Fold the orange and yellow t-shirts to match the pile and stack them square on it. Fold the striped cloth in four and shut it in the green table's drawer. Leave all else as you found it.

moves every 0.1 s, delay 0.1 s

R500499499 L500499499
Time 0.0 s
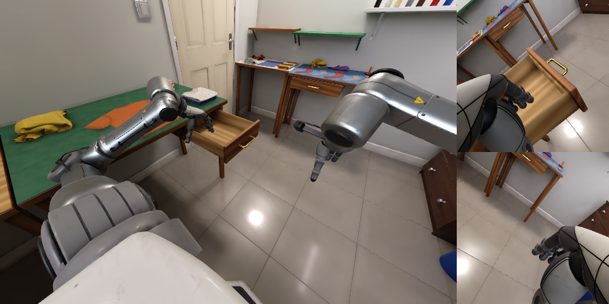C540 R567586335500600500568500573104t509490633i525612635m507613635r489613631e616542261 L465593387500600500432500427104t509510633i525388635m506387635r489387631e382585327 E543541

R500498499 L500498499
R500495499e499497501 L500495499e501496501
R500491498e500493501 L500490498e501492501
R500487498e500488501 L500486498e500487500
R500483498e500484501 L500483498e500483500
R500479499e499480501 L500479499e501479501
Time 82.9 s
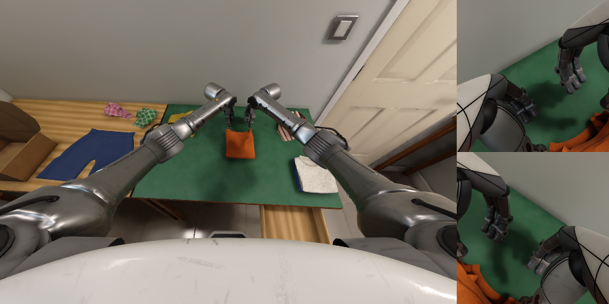C556 R524659411481593469482527595040t514522634i525579635m507579635r489580631e572598320 L498659411519593470482473405041t514478634i525420636m506421635r489421632e442596323 E500556

R505483493501489498500 L489486499507512500500
R508480491501488498500 L487485499507514500500
R510479489501487497500 L486484500506515500500
R511478487501486497500 L487484500506516500500
R509479486501485497500e516488502 L489484499506516500500
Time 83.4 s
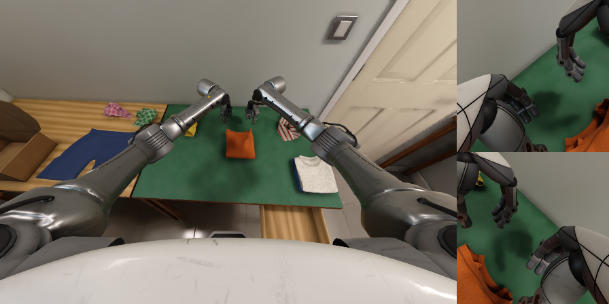C556 R528651408491595470465525590040t514522634i525579635m507579635r489580631e579595320 L492652413513597477462484409041t514478634i525420636m506421635r489421632e433596323 E500556

R505484484500485498500 L490488498507516500500
R501488483500484498500 L491491498507516499500
R496492479501483498500 L494494496506516498500
R493494474501482498500 L494494494506516497500
R489496467501481498500 L495495491506516497500e487497500
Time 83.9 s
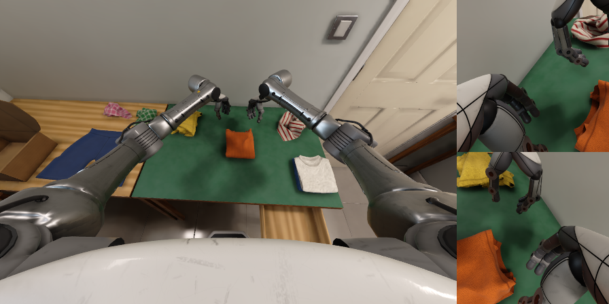C556 R530643399505596472440525576040t514522634i525579635m507579635r489580631e588592318 L487647412508599487435495424041t514478634i525420636m506421635r489421632e424595323 E500556

R488495464501481498500 L495495489506516496500
R485496461501481498500 L495496487506516496500
R484497461501482498500 L495497486505516496500
R483497462501482498500 L496497486505516497500
R482498465501482498500 L496498486505516497500
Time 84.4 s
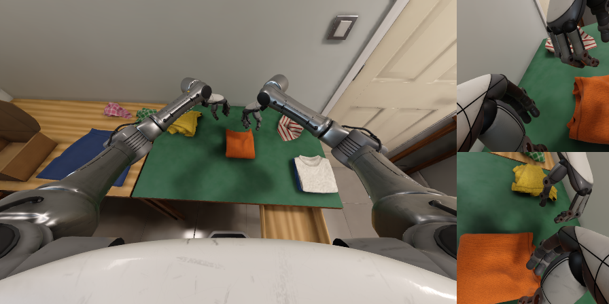C555 R524642383516596478421526556040t514522634i525579635m507579635r489580631e593594315 L485645408511599495418506443041t514478634i525420636m506421635r489421632e416596321 E500556

R483499470501482498500 L496499486505516497500
R483499475501483498500 L497499488505515496500
R482501481501484499500 L499500489504514496500
R480504484501486499500 L502502488503512496500
R478508487501488499500 L505506488502511496500
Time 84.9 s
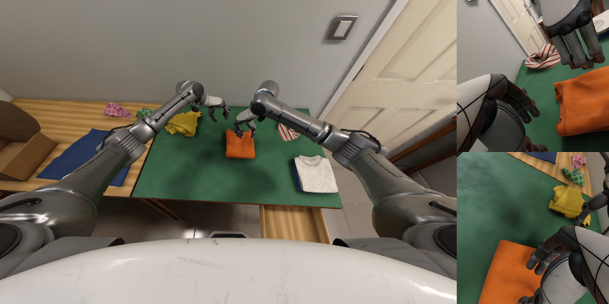C555 R515642369525596488408527528040t514522634i525579635m507579635r489580631e592596315 L484645402517599501406516471041t514478634i525420636m506421635r489421632e412597319 E500556

R476510489501489499500 L508508488502511495500
R475513491501489499500 L510509488502511496500
R474514493501489500500 L511509488502510496500
R475514494501490500500 L511509489502509497500
R476513496501491500500 L511509489501508497500
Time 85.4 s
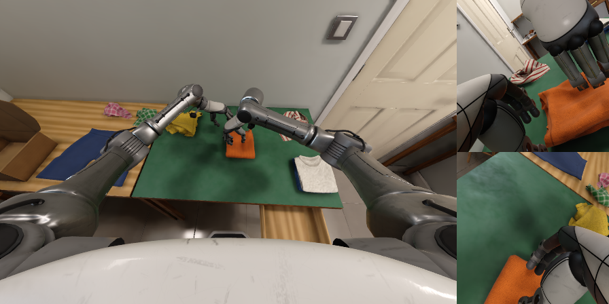C555 R504648365528596495405529511040t514522634i525579635m507579635r489580631e584598317 L489649397523597501403523488041t514478634i525420636m506421635r489421632e414600318 E500556

R478512497502492500500 L510508490501507497500
R481511497502493500500 L509507491501506497500
R489507498 L506504494501504499500
hold
R501499499500500500500
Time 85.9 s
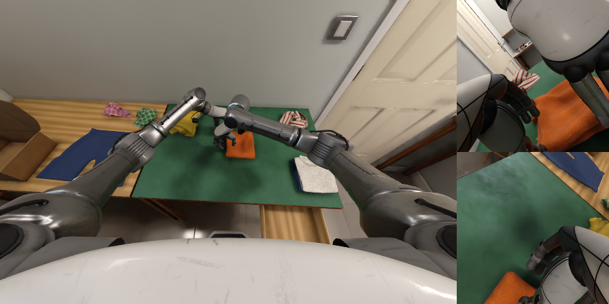C555 R494654364529596500404529499040t514522634i525579635m507579635r489580631e576599318 L494654393528596500404528499041t514478634i525420636m506421635r489421632e419601318 E500556

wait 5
R501499499
hold
hold
R500499499
R500502499 L501501498
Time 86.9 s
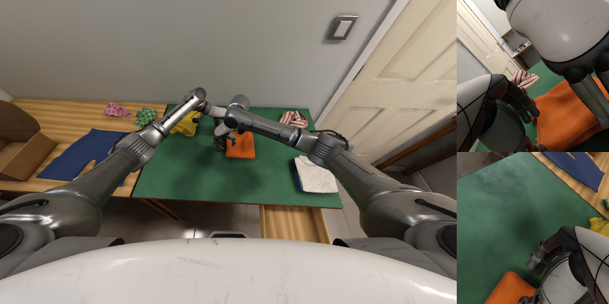C555 R494654365529596500404529499040t514522634i525579635m507579635r489580631e576599319 L494654393527596500404527500041t514478634i525420636m506421635r489421632e419601318 E500556

R500506499 L501506498
R500512499 L501512498
R500515499 L501515499
R501517499 L502517499
R501517499 L501517499
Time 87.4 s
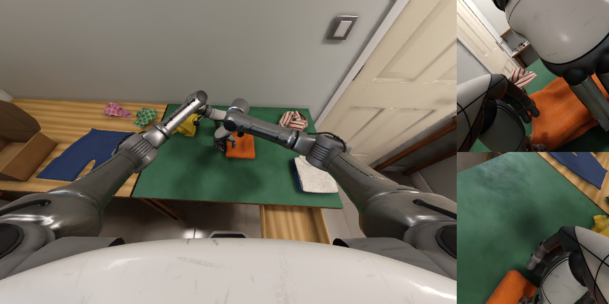C555 R494660365529596500404529499040t514522634i525579635m507579635r489580631e575601317 L494660393528596500404528500041t514478634i525420636m506421635r489421632e422603318 E500556

R500516499 L501516498
R500514499 L501513498501499500500
R500509499 L501509498
R501504498
L500499499500500500500
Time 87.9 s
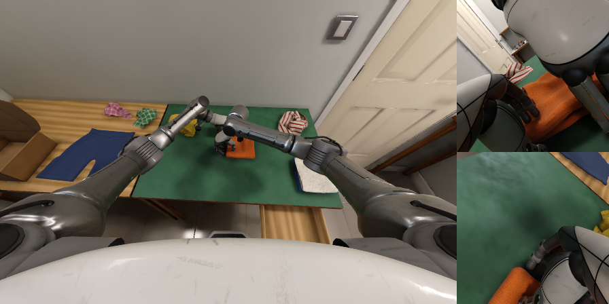C555 R494666365529596500404529499040t514522634i525579635m507579635r489580631e573604316 L495666393528596501404528499041t514478634i525420636m506421635r489421632e425604317 E500556

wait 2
L500499498
hold
R500500499 L500500498
R501502499 L501501498
R501503499 L501502498
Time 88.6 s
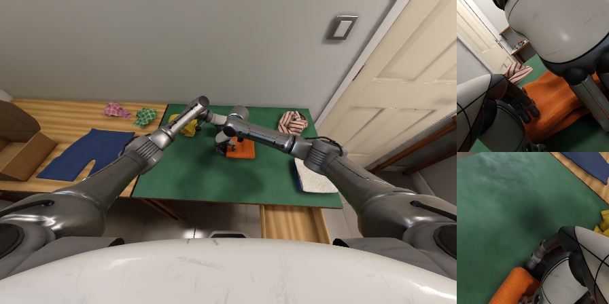C555 R494667365529596500404529499040t514522634i525579635m507579635r489580631e574604316 L495667393528596500404528499041t514478634i525420636m506421635r489421632e425604317 E500556

R501503499 L501502499
R501502499 L501501499
R501503499 L501502499
Ri500501501
hold
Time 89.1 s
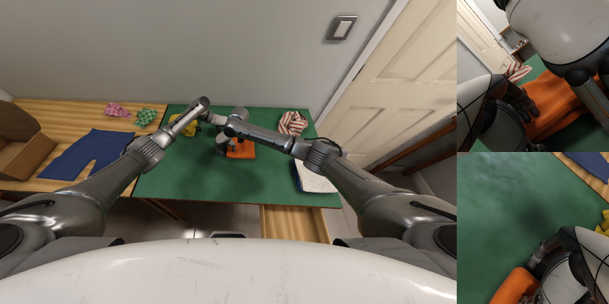C555 R495668365529596500404529499040t514522634i524578635m507579635r489580631e574605316 L495668393528596500404528499040t514477634i525420636m506421635r489421632e426604318 E500556

Ri501502501 Lt500501500
Ri501503501
hold
Ri501504500
hold
Rt500500499
R502502499i500504501
R502502499500500502500 L501502498500500501500
R503503499500500504500t500499500i500505501 L501502498500500504500
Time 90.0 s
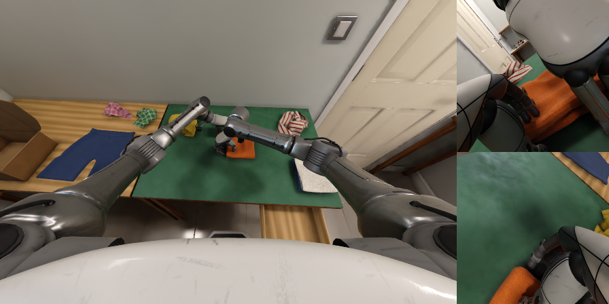C555 R495668365528596500404528499040t514522633i525578635m507579635r489580631e574605316 L495668394527596500404527499041t514477634i525420636m506421635r489421632e427604318 E500556

R503503499500500505500i500505501 L501502498500501505500
R503502499500500505500 L501502498500501505500
R502501499500500504500t500500501 L501501498500500503500t500502501
Ri501505502 L500501499
hold
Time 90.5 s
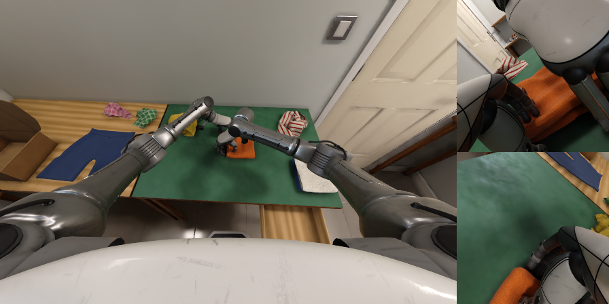C555 R495668365520598500402520499041t514522634i525579635m507579635r489580631e577606313 L495668393520598500402520500041t514478634i525420636m506421635r489421632e427603319 E500556

L499501499500500500500
hold
Ri500506500
Rt500502500i500498500m500499500r500499500 Lt500499500i500502500m500501500r500502500
R500502499t501505500i500493499m500496500r500496500 L500501498t501495500i500506500m500505500r500506500
R501502499500500499500t501505500 L501501498500500498500
R503502499500500498500t501505500i500493500m500496501r500496500 L502501498500500497500t501495500i500506500m500505500r500506500
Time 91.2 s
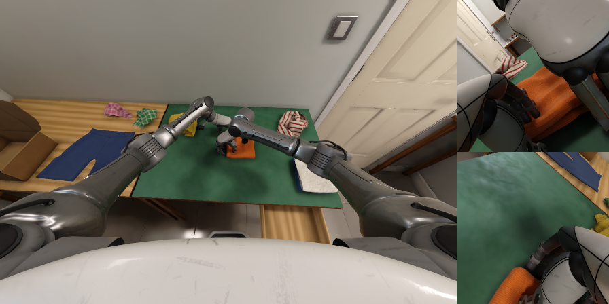C555 R495668365520598500402520499034t514525634i525574636m507577635r489577631e577606313 L495668393520598500402520500035t514475634i525424636m506424635r489425632e427603319 E500556

R504501499501500497500t501505500i500495500m500496500r500496500 L502501499500500497500t501495500i500506500m500505500r500506500
R503501499501500496500t501505500i500495500m500495500r500496500 L502501498501500496500t501495500i500506500m500505500r500506500
R503501499500500495500t501505500i500494500m500495500r500496500 L503501498500500496500t501495500i500507500m500505500r500506499
R503501499500500495500t501505500i500495500m500495500r500496500 L503501498500500495500t501496500i500507500m500505500r500506499
R503501499500500495500t501506500i500494500m500495500r500496500 L503501499500500495500t501496500i500507499m500505500r500506500
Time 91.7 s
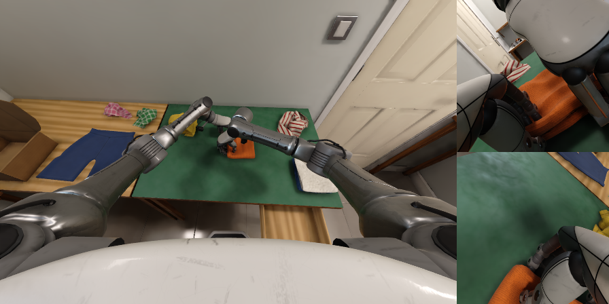C555 R497668365526596500404526499020t515531635i525565636m507570635r489571631e576605314 L497668393526597500403526500019t516467634i525433636m506432635r489434631e428603318 E500556

R503501498500500495500t501506500i500494500m500495500r500496500 L502500498500500494500t501496500i499508499m500505500
R503501499500500494500t501506500i500494500m500495500r500496500 L503501498500500494500t501496500i499507499m500505500r500505500
R504501499500500494500t501507500i500493500m500495500r500496500 L503501498500500494500t501495500i500506500m500505500r500506500
R504501499500500494500t501508499i500493499m500494500r500496500 L503501498501500494500t501495500i500506500m500505500r500506500
R503501499500500494500t502509499i499492498m500494500r500496500 L502501499500500494500t501495500i500506499m500506500r500506500
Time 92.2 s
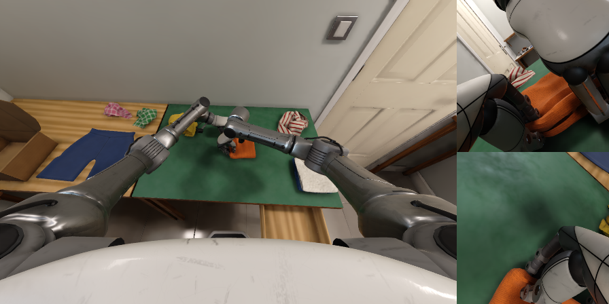C555 R498668365535594501406535500008t516536636i526558637m507562636r489565631e574604316 L499668393535594500406535500006t516462635i525441636m506439636r489443632e430604318 E500556

R502501499500500493500t501505499m500493499r500496500 L501501498500500494500t501494500i499507498m500506500r500505500
Ri499497499m500493499r500496500 L501502498500500496500t500499499i499504499m500507499
Rm500493499r500495500 L501502498t501496499
R502501499t502512497i499496498m499497498r500495500 Lt502483494i497511496m499506496r500501499
Rt503527491i497488495m499493496r500492500 L501501498t504468487i496518492m499510494
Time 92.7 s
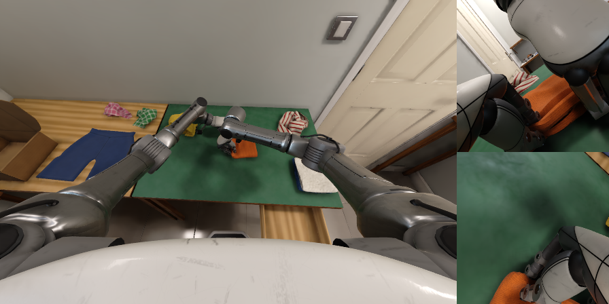C555 R499669365542591501409542500004t516535636i525554636m507556637r489558631e572603318 L499668394542591500409542500002t516462635i525444636m507443637r489448632e431604318 E500556

Rt505540482i495481491m499489493 Lt506458479i494524488m499513492
R501501499t506545478i494479489m499487493 Lt506459479i492522489m499513493
Rt506544478 Lt506459479i491520490
Rt506543479 Lt505460480i493523489
Rt506543479 Lt505460480
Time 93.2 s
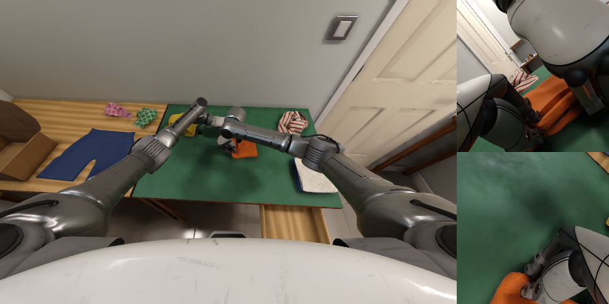C555 R499669365542591501409542499001t516538635i525554636m505557636r489553632e571603318 L499668393542591500409542500000t517458635i525443636m505444636r489448631e431604318 E500556

Rt506543479 Lt505461480
Rt506543479 Lt505461480i494525488
Rt506543479 Lt505461480
R502498498t506543479 L501497499t505461480
R504494498500500501500t506543479 L503493499500500501500t505461480
R506490498500500502500t506542479 L505489499500500502500t505461480
R507486498499500503500t506542479 L506486499501499503500t505461480
R508484499499500503500t506542479 L506484498501499503500t505461480
